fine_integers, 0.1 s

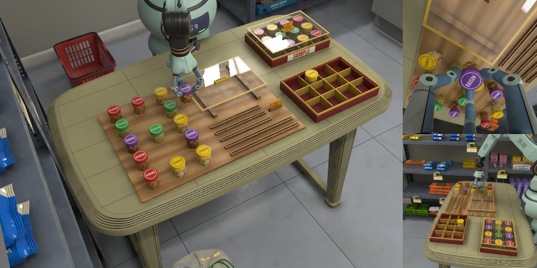R 422 -221 130, -1 -1 -100, 100 0 -1, 39, tips 0 -26 146, 25 15 146, -23 13 146. Base. Camera 1420 -624 1048, -62 28 -73, 47 88 -6
42211,-22115,12999,-22242,-22184,146,3892,0,-2622,14615,2547,1524,14582,-2285,1338,14566,0,0,0

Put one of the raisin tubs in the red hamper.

43182,-16813,13060,-22212,-22148,68,2417,0,-862,13860,361,246,13623,-160,105,13526,-3,0,0
